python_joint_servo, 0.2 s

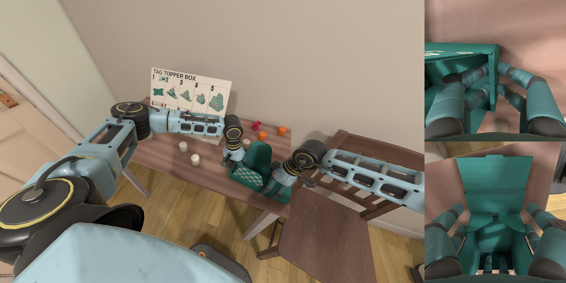R joints 91 30 -110 98 -88 62 70, 458 -56 35, 1 17 -99, -100 6 0, 89, tips 19 -53 131, 19 52 131, -19 53 131, -19 -53 131. L joints 77 39 -94 98 84 -71 -35, 467 103 26, -1 -17 -98, 7 98 -17, 3, tips 19 9 128, 19 -9 128, -19 -9 128, -19 9 128. Torso joints 669. Base. Head 27 48. Camera 124 36 567, 59 31 -74, 46 -89 0
right.servo_j([1.595, 0.525, -1.917, 1.716, -1.539, 1.074, 1.223])
right.gripper.move(0.089)
right.move_thumb(0.019, -0.053, 0.131)
right.move_index(0.019, 0.052, 0.131)
right.move_middle(-0.019, 0.053, 0.131)
right.move_ring(-0.019, -0.053, 0.131)
left.servo_j([1.344, 0.680, -1.633, 1.711, 1.461, -1.247, -0.607])
left.gripper.move(0.003)
left.move_thumb(0.019, 0.009, 0.128)
left.move_index(0.019, -0.009, 0.128)
left.move_middle(-0.019, -0.009, 0.128)
left.move_ring(-0.019, 0.009, 0.128)
torso.move(0.669)
base.move(0.000, 0.000, 0.000)
head.move(0.480, 0.838)

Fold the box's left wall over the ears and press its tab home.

right.servo_j([1.594, 0.524, -1.916, 1.714, -1.538, 1.075, 1.222])
right.move_index(0.019, 0.053, 0.131)
right.move_middle(-0.019, 0.051, 0.132)
right.move_ring(-0.019, -0.052, 0.132)
left.servo_j([1.338, 0.693, -1.628, 1.708, 1.472, -1.240, -0.626])
left.gripper.move(0.000)
left.move_thumb(0.019, 0.005, 0.127)
left.move_index(0.019, -0.002, 0.125)
left.move_middle(-0.019, -0.001, 0.125)
left.move_ring(-0.019, 0.000, 0.124)
